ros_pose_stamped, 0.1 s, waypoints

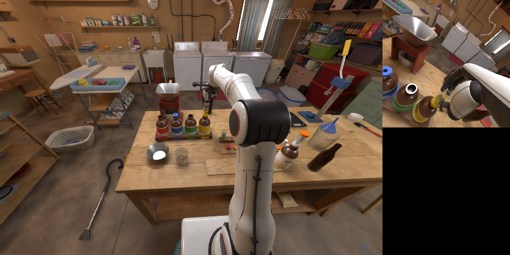R 782 9 277, 1 0 -100, 100 -2 1, 26, tips 22 43 175, 34 89 178, 9 91 178, -15 62 79, -31 59 72. Base. Camera 24 152 748, 75 -4 -66, -5 -100 0
pose: {position: {x: 0.7821, y: 0.0092, z: 0.2770}, orientation: {x: 0.715, y: 0.699, z: 0.004, w: 0.002}}
gripper: {position: 0.0257}
thumb: {thumb_x: 0.0218, thumb_y: 0.0428, thumb_z: 0.1755}
index: {index_x: 0.0336, index_y: 0.0890, index_z: 0.1775}
middle: {middle_x: 0.0088, middle_y: 0.0907, middle_z: 0.1776}
ring: {ring_x: -0.0147, ring_y: 0.0617, ring_z: 0.0790}
little: {little_x: -0.0313, little_y: 0.0594, little_z: 0.0717}
base: {forward: 0.0000, left: 0.0000, turn_left: 0.000}

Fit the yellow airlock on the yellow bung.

pose: {position: {x: 0.7816, y: 0.0097, z: 0.2732}, orientation: {x: 0.716, y: 0.698, z: 0.003, w: 0.000}}
gripper: {position: 0.0111}
thumb: {thumb_x: 0.0228, thumb_y: 0.0523, thumb_z: 0.1730}
index: {index_x: 0.0331, index_y: 0.0839, index_z: 0.1760}
middle: {middle_x: 0.0087, middle_y: 0.0851, middle_z: 0.1756}
ring: {ring_x: -0.0143, ring_y: 0.0615, ring_z: 0.0793}
little: {little_x: -0.0305, little_y: 0.0592, little_z: 0.0717}
base: {forward: 0.0002, left: 0.0003, turn_left: 0.000}
